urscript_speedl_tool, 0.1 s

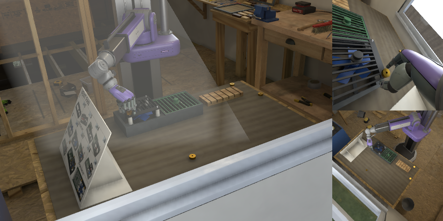R -219 746 1382, 1 100 0, 92 -1 -38, 19, tips 15 21 122, 15 76 123, 7 34 80, -9 30 75, -17 31 66. Base. Camera 870, -3 48 88, 100 7 0

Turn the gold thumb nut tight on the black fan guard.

speedl(in_tool([0.009, -0.032, 0.004, 0.00, 0.00, 0.00]), a=5)
rq_move(204)
set_thumb([0.000, 0.000, 0.000])
set_index([0.000, 0.000, 0.000])
set_middle([-0.007, 0.009, 0.019])
set_ring([0.000, 0.000, 0.000])
set_little([-0.001, -0.006, -0.025])
set_base([0.000, 0.000, 0.00])
